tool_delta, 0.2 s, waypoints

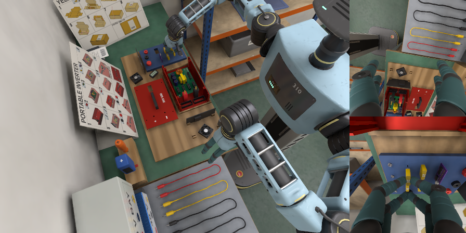R -64 823 802, -13 93 35, -93 0 -37, 3, tips 19 -9 130, 19 11 130, -19 6 130, -19 -5 130. L 122 664 209, 0 100 0, -87 0 -50, 112, tips 19 66 131, 19 -66 131, -19 -66 131, -19 66 131. Base. Camera 896, -6 90 43, 100 6 0

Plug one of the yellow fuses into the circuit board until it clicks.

R505498459500500500497t500514494i500479489m500480489r500520488 L500500500 B500500500
